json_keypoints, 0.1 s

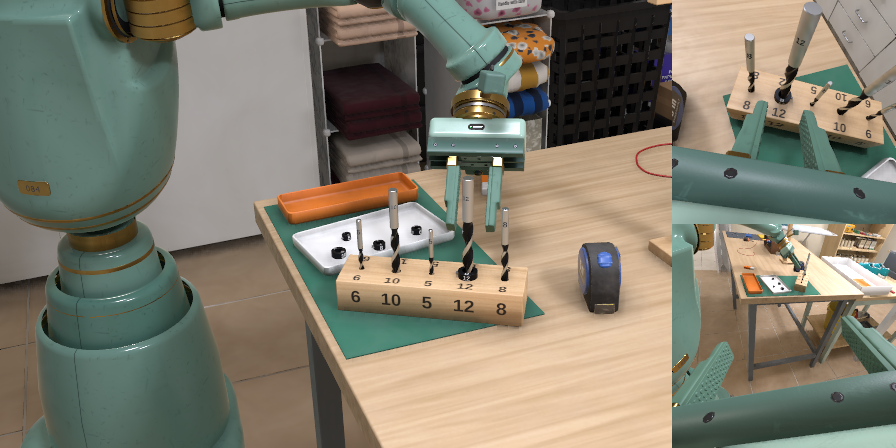R 437 -97 293, -20 94 -27, 88 30 38, 110. L 336 739 89, 76 6 -65, 7 -100 -1, 33. Camera 1251 901 548, -84 -30 -44, -30 95 -7
{"right": {"points": [461.1, -210.0, 325.2, 379.6, -116.2, 268.9, 493.8, -77.7, 317.7]}, "left": {"points": [245.2, 731.6, 166.4, 338.2, 712.2, 88.4, 334.3, 765.3, 88.7]}}

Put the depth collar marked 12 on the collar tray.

{"right": {"points": [460.7, -210.1, 325.4, 379.2, -116.2, 268.9, 493.3, -77.8, 317.9]}, "left": {"points": [247.6, 732.2, 165.4, 340.5, 712.6, 87.4, 336.7, 765.7, 87.7]}}
